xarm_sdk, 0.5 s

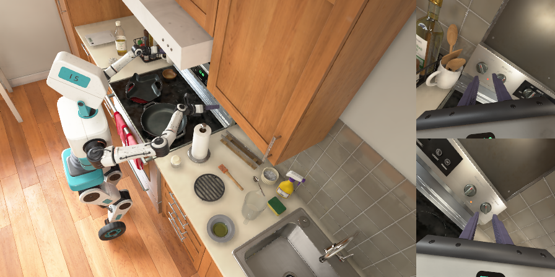R 796 -93 193, 96 5 -27, 22 -73 64, 40. L 742 532 191, 96 6 -28, 24 -73 64, 40. Base. Camera 56 -1146 1473, 36 51 -78, 89 -45 11
right.set_servo_cartesian([796.0, -92.7, 193.0, 113.0, -45.6, 76.2])
right.set_gripper_position(265)
left.set_servo_cartesian([742.3, 531.7, 190.7, 113.9, -45.4, 76.1])
left.set_gripper_position(265)
base.move(0.0, 0.0, 0.0)

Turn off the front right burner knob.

right.set_servo_cartesian([858.0, -83.2, 181.0, 110.0, -43.0, 81.8])
left.set_servo_cartesian([794.8, 558.2, 179.9, 110.2, -42.8, 81.4])
